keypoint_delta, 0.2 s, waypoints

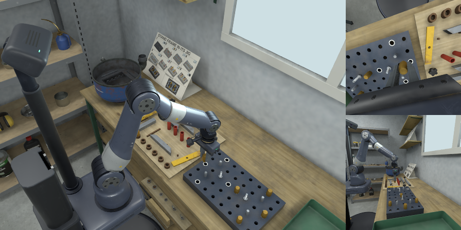R 152 1015 805, 0 100 0, -64 -1 77, 23. Base. Camera 1169, 0 68 73, 100 -1 0

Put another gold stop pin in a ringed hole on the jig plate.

R543504472486501517515501481 B500500500
